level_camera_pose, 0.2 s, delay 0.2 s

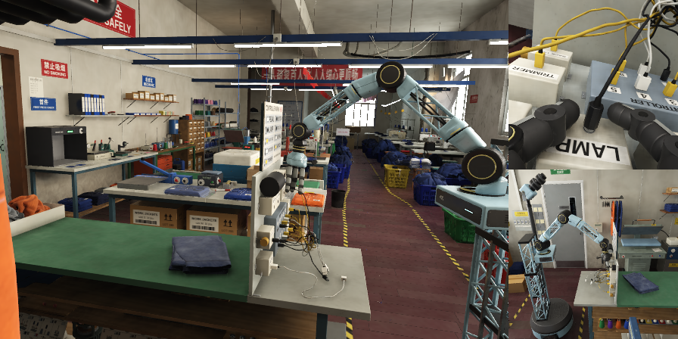R 199 356 1761, -12 99 0, -4 0 -100, 27, tips 0 -26 175, 30 112 166, 0 25 178, -30 113 166. Base. Camera 702, 0 15 99, 100 -3 0
R550589690488599500496500400027t500500500i500500500m500500500r500500500 B500500500

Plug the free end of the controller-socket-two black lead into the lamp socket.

R553589690477597502490500400028i500511492r500510492
